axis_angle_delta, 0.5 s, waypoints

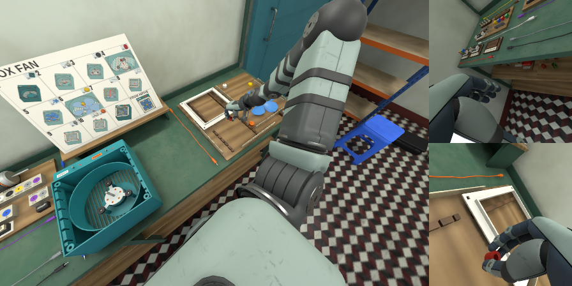R 416 -445 91, 1 -1 -100, 99 17 1, 10, tips 13 28 105, 20 50 105, 5 51 106, -8 35 50. L 141 588 169, 0 0 -100, -63 -78 0, 81, tips 13 10 103, 18 -89 104, 3 -89 105, -11 -90 102. Base. Head -43 57. Camera 104 -47 639, 40 -37 -84, -68 -74 0

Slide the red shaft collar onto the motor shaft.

right position: 1.2 12.7 2.4; rotation: 0.02 -0.01 1.00 13.9; gripper: 0.0; thumb: 0.0 1.0 -0.3; index: -0.1 -0.3 -0.1; middle: 0.0 -0.7 -0.3; ring: 0.0 0.0 -0.2
left position: 0.0 0.0 0.0; rotation: -1.00 0.05 -0.04 0.1
base: 0.0 0.0 0.0
